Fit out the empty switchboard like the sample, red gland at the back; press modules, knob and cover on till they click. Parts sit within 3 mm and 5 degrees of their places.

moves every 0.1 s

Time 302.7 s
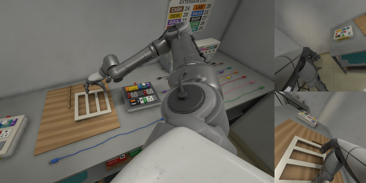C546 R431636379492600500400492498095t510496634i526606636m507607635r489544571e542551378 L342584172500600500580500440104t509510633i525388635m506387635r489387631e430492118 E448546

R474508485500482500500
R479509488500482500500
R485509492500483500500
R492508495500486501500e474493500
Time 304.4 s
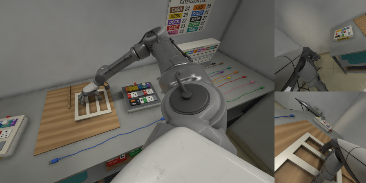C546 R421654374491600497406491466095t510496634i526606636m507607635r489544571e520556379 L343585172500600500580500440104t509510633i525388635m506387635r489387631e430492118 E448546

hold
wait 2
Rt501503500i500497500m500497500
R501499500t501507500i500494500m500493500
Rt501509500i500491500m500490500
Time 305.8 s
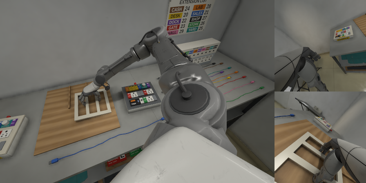C546 R422654375491600497406491466078t511505634i526599635m507599635r489544565e520556379 L343585172500600500580500440104t509510633i525388635m506387635r489387631e430492118 E448546

Rt500510500r500501497
Rt500510500r500501497
Rt500510500r500501497
Rt500510500r500501498
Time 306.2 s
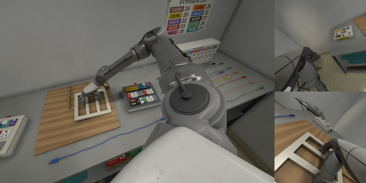C546 R422654374491600497406491466078t511505634i526599635m507599635r489545561e520556379 L343585172500600500580500440104t509510633i525388635m506387635r489387631e430492118 E448546

R501496499t500510500
R501490499t500510500r500501499e499492500
R501482500t500510500 Le498502500
R500475500t500510500
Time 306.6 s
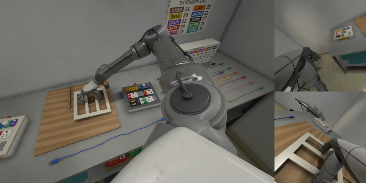C546 R422650375491600497406490466078t511505634i526599635m507599635r489546560e521553379 L343585172500600500580500440104t509510633i525388635m506387635r489387631e430492118 E448546

R501470499t500510500m500495500
R500461499500499500500t500510500e505479500
R503466500500495499500t500510500e505486500
R506476501501489499500t500510500e506498500
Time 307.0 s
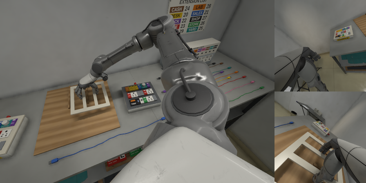C546 R422637375492600497408491462078t511505634i526599635m507599635r489546560e524546379 L343585172500600500580500440104t509510633i525388635m506387635r489387631e430493118 E448546

R512486501500483499500t500510500e507509500
R519489503500481499500t500510500e508508500
R526490504500481499500t500510500
R532490505500482499500t500510500
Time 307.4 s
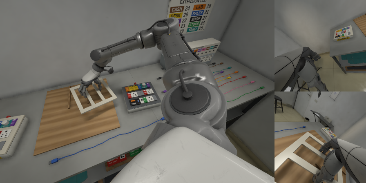C546 R430632376494600496421493439078t511505634i526599635m507599635r489546560e529548379 L343584172500600500580500440104t509510633i525388635m506387635r489387631e430492118 E448546

R537492506500482499500t500510500m499495500
R542494507500481498500t500510500
R545496507501481498500t500510500
R547496508501482499500t500510500
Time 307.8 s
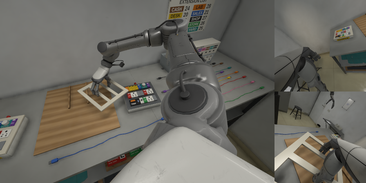C546 R447630379496600496439494421078t511505634i526599635m507599635r489546560e537548378 L343584172500600500580500440104t509510633i525388635m506387635r489387631e430492118 E448546

R548497508501482499500t500510500e517495498
R549499509500483498500t500510500m500495500e516494497
R549500509501483498500t500510500e516496497
R549501508501482498500t499510500e516495496
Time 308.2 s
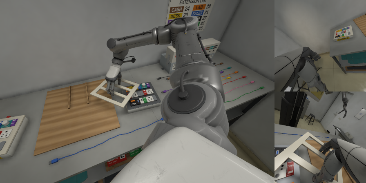C546 R466630383497600497460496408078t511505634i526599635m507599635r489546560e545546377 L342585172500600500580500440104t509510633i525388635m506387635r489387631e430492118 E448546

R549502508501482498500t499510500
R549503508501482499500t499510500
R547505508501482499500t499510500
R545506507501482499500t499510500
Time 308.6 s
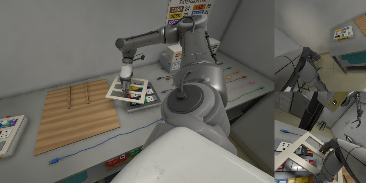C546 R485631386498600498485497401078t511505634i526599635m507599635r489546560e552544375 L342585172500600500580500440104t509510633i525388635m506387635r489387631e430493118 E448546

R541507507501481498500t499510500
R536508505501481498500t499510500
R529508504502482499500t499510500
R523509503502484499500t499510500
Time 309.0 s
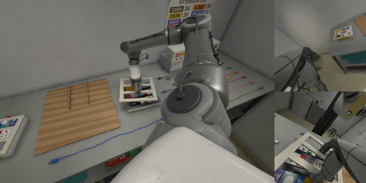C546 R498635388499600499510499401078t511505634i526599635m507599635r489546560e556544374 L342585172500600500580500440104t509510633i525388635m506387635r489387631e430493118 E448546

R516508502501486499500t499510500
R510507501501488499500t499510500
R506506500501491500500t499510500
R503504499501493500500t499510500
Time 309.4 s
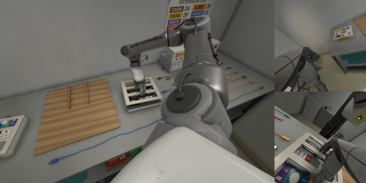C546 R502638389500600500526500403078t511505634i526599635m507599635r489546560e556546374 L342585172500600500580500440104t509510633i525388635m506387635r489387631e430493118 E448546

R501502499t499510500
Rt499510500
Rt499510500
R501499499500499500500t499510500
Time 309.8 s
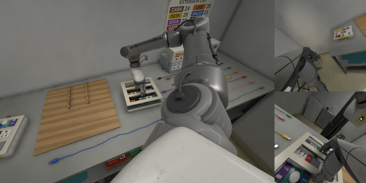C546 R502639389500600500528500404078t511505634i526599635m507599635r489546560e555546374 L342585172500600500580500440104t509510633i525388635m506387635r489387631e430492118 E448546

Rt499510500
R501499499500500500500t499510500
R501500499t499510500
R501504499t499510500e495501502
R500507499t499510500
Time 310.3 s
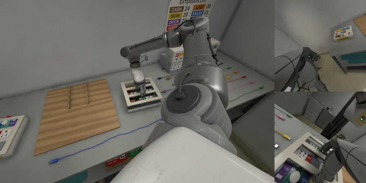C546 R502640389500600500528500404078t511505634i526599635m507599635r489546560e555546374 L342585172500600500580500440104t509510633i525388635m506387635r489387631e429492118 E448546

R500507499500500500500t499510500
R501507499t499510500
R501505499t499510500
R501504499t499510500
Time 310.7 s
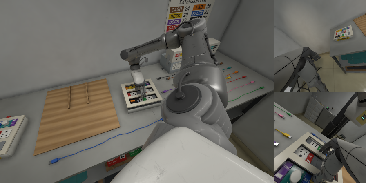C546 R502643389500600500528500404078t511505634i526599635m507599635r489546560e554548375 L342585172500600500580500440104t509510633i525388635m506387635r489387631e430492118 E448546

R500502499t499510500i499495500m500495500
Rt499510500
Rt499510500
Rt499510500i499495501
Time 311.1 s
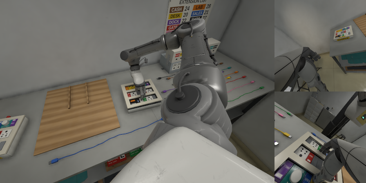C546 R502644389500600500528500404078t511505634i526599635m507599635r489546560e553548375 L342585172500600500580500440104t509510633i525388635m506387635r489387631e430492118 E448546

Rt499510500
Rt499510500
R501500499t499505500i500497500m500498500
Rt500501500i500500499m500499500
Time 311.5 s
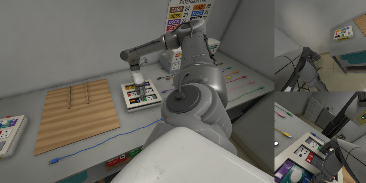C546 R502644389500600500529500404078t511504634i526599636m507599635r489546560e553548375 L342585172500600500580500440104t509510633i525388635m506387635r489387631e429492118 E448546

R501500499500501500500t500499500i500501500m500501500
hold
R501499499500500500500t500499500i500502500m500502500
hold
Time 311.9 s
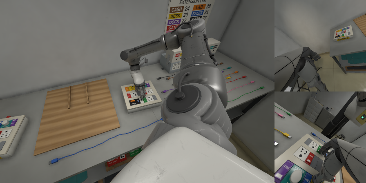C546 R502644389501600500528499404081t511503634i526600636m507600635r489546560e553549375 L342585172500600500580500440104t509510633i525388635m506387635r489387631e430493118 E448546

Rt499497500i500503500m500502500r500499502
Rr500499506
Ri500501500r500499506
Rr500499506
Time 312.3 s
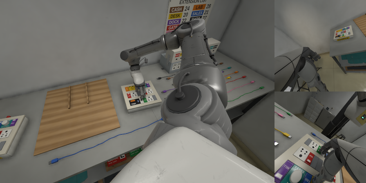C546 R502644389501600500528499404086t510500634i526603635m507602635r489545565e553549375 L342585172500600500580500440104t509510633i525388635m506387635r489387631e430493118 E448546

Rr500499505
Rr500499504
R500498499
R500496499r500499501
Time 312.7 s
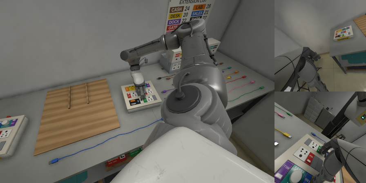C546 R502644389501600500528500404086t510500634i526602635m507602635r489544570e553548375 L342585172500600500580500440104t509510633i525388635m506387635r489387631e430493118 E448546

R501493499
R501491499
R501491499
R501492499
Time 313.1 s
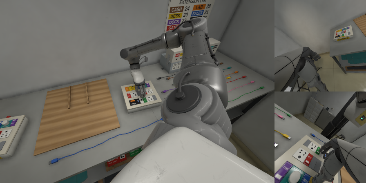C546 R502641389501600500528500404086t510500634i526602635m507602635r489543571e554547375 L342585172500600500580500440104t509510633i525388635m506387635r489387631e430492118 E448546

R501495499501500501500
R501497499
R501499499500500500500
hold
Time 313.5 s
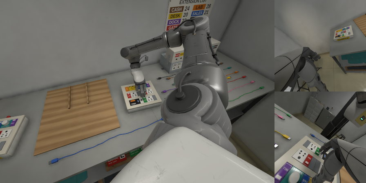C546 R502640389500600500528500404086t510500634i526602635m507602635r489543571e555546374 L342585172500600500580500440104t509510633i525388635m506387635r489387631e429493118 E448546

hold
R501500499t501503500i500496500m500496500
R501501499t501507500i500492500m500493500
Rt502509500i500490500m500490500
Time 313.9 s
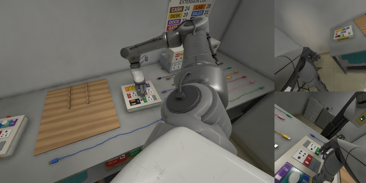C546 R502640389500600500528500404079t511503634i526598635m507598635r489543571e555546374 L342585172500600500580500440104t509510633i525388635m506387635r489387631e430493118 E448546

R501501499t502510500i500490500m500490500
R501501499t502511500i500490500m500490500
Rt502510500i500495500m500495500
R500501500t500503500i500495500m500495500
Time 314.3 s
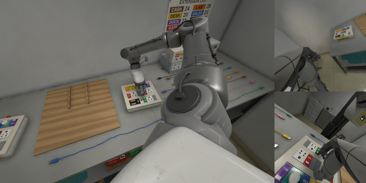C546 R502641389500600500528500404054t513516634i526586635m507586635r489543571e555547374 L342585172500600500580500440104t509510633i525388635m506387635r489387631e430493118 E448546

Rt500503500i500496500m500496500
R501501499t500509499i499494500m500494499r500500499
R501501499t500499500i500499500m500499500r500500501
R501501499t500502500i500498500m500498500r500500501
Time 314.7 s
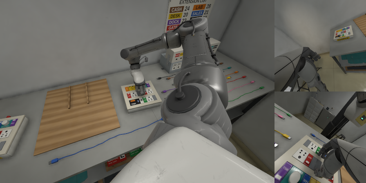C546 R502641389500600500528500404043t514522634i525581635m507581635r489543571e554547375 L342585172500600500580500440104t509510633i525388635m506387635r489387631e430493118 E448546

R501501499t499497500i500501500m500501500
R501504499t500499500i500501500
R501507499
R500508500
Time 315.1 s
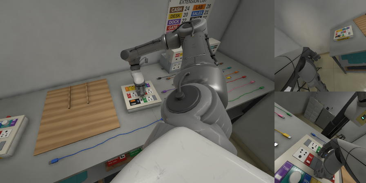C546 R502643389500600500528500404047t513519634i525582635m507582635r489543572e554548375 L342585172500600500580500440104t509510633i525388635m506387635r489387631e429493118 E448546

R500508500
R500509499
R501510499
R501514499m500501501
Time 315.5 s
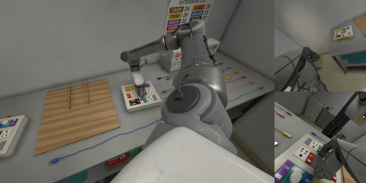C546 R502645390500600500528500404047t513518634i525582635m507582635r489543572e553550376 L342585172500600500580500440104t509510633i525388635m506387635r489387631e429493119 E448546

R501517500t500501501
R501519500
R501520500i500502501m499503501
R501521500m499503502
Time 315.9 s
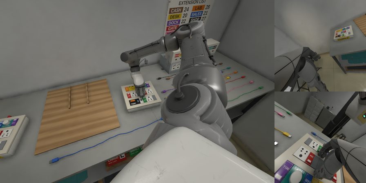C546 R502646391500600501528501404047t513518634i526581635m507581634r489543572e553550377 L342585173500600500580500440104t509510633i525388635m506387635r489387631e429493120 E448546

R501522501
Rt500502501i500503502
R500521500m499504502
R500514500t500502500
R500505500t500503500i501504501m500505502
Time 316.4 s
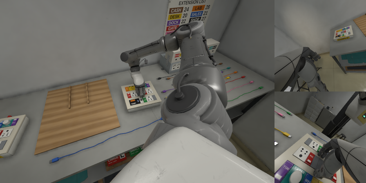C546 R502645391501600501528501404047t513518634i525581635m506581635r489543572e553550377 L342585173500600500580500440104t509510633i525388635m506387635r489387631e429493120 E448546

R500496500e501492499
R501488499
R501483498t500500499i500501500
R502485497t500499499i499498499m500498499
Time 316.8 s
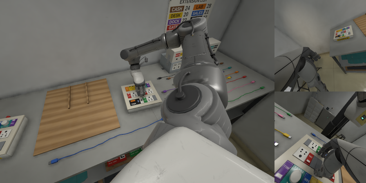C546 R502642389500600500528500404048t514521634i526585636m507586637r489543572e554547374 L342584172500600500580500440104t509510633i525388635m506387635r489387631e430492118 E448546

R501491498t500498500m500497499
hold
hold
hold
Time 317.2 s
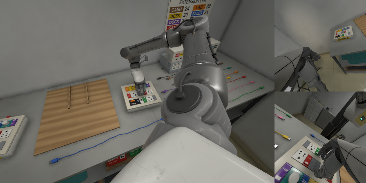C546 R502640389500600500528500404048t513519634i525583635m507583636r489543572e554546375 L342585172500600500580500440104t509510633i525388635m506387635r489387631e429493118 E448546

hold
hold
R501490499t499496500i500504501m500503500
R501479498t499493500i500507501m500507500
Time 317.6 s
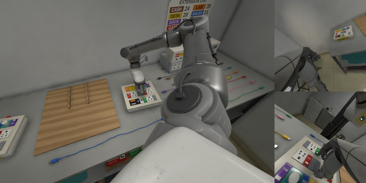C546 R502639389500600500528500404048t513519634i525583635m507583636r489543572e555545374 L342585172500600500580500440104t509510633i525388635m506387635r489387631e430492118 E448546

R502470493t498490500i500510500m500510500
R505466484500501500500t498490500i500510500m500511500
R508465471t499491500i500509500m500509500
R510466462i500505500
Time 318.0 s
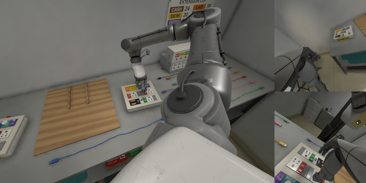C546 R504625383500600501528501404074t511506634i525596636m507596636r489543572e562537371 L342585172500600500580500440104t509510633i525388635m506387635r489387631e430492118 E448546

R511471460
R509475465
R507482474
R504488483
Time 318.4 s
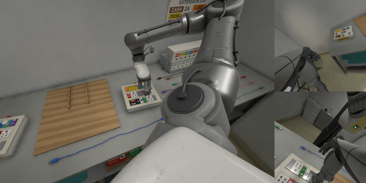C546 R507615369500600501528501404079t511503634i525598636m507599636r489543572e570530366 L342585172500600500580500440104t509510633i525388635m506387635r489387631e429493118 E448546

R502494492
R501498497
hold
hold
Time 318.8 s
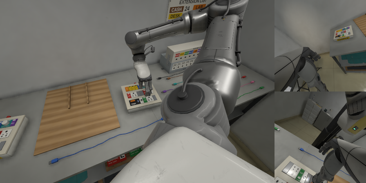C546 R507614367500600500527500404079t511503634i525598636m507599636r489543572e571529365 L342585172500600500580500440104t509510633i525388635m506387635r489387631e429493118 E448546

hold
hold
hold
hold
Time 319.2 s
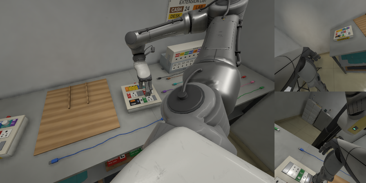C546 R507614367500600500527500404079t511503634i525598636m507599636r489543572e571529365 L342585172500600500580500440104t509510633i525388635m506387635r489387631e429493118 E448546

hold
hold
hold
hold
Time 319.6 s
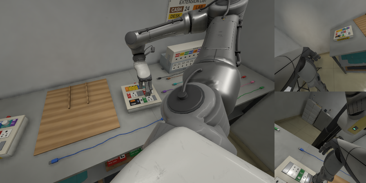C546 R507614367500600500527500404079t511503634i525598636m507599636r489543572e571529365 L342585172500600500580500440104t509510633i525388635m506387635r489387631e429493118 E448546

done
